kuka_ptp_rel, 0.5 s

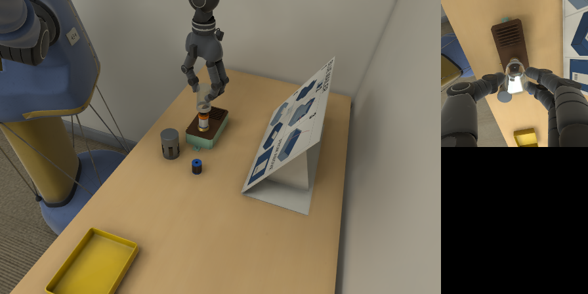R joints -18 138 25 126 -59 34 -161, 584 -361 193, 0 0 -100, 72 -70 0, 36, tips 0 -29 176, 15 29 177, -15 29 178. Torso joints 498. Base. Camera 524 -1115 686, 12 71 -69, 99 -12 5

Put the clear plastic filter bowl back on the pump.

PTP_REL {A1 -3.85, A2 -2.08, A3 1.38, A4 1.26, A5 -0.38, A6 -4.27, A7 0.94}
GRIP(21.0)
SET_torso({t1 1.3})
